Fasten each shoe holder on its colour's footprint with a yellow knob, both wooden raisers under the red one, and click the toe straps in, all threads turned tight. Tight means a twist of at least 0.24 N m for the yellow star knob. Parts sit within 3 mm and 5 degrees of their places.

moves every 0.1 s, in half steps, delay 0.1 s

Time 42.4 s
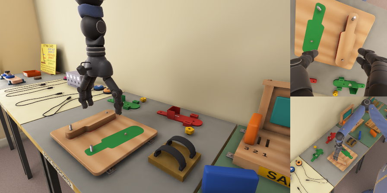C519 R462559389500600500409500541118t500427677i515567678m485567678e532434319

R604496537499436498500t500508500i500489500m500489500e517494467
R604496537501434497500t500508500i500489500m500489500e511496476
R604498537501434497500t500509500i500488500m500489500e510494478
R605496537501434497500t500509500i500490500m500489500e504490486
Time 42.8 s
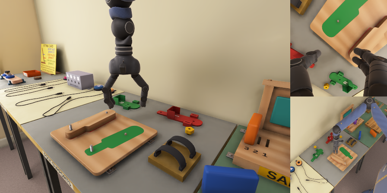C519 R487559398500600500401500490092t500438677i515551678m485552678e536431311

R604496537501434497500t500509500i500495500m500495500e501490491
R604496537501434497500t500509500i500497500m500496500e499494498
R604498537501434497500t500509500i500498500e499500503
R601496536502436499500t500501500i500497500m500497500e503518503
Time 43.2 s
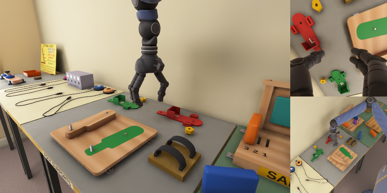C519 R506559406500600500413500450076t500448677i515546678m485546678e536429310

R596498533501440497500t500506499i500492499m500493499e502524508
R587504530501454497500t500501500i500499500m500499500
R571510526501468497500t500510499i500495499m500495499e498530520
R545518517501484497500t500502500i500504500m500503500e502540514
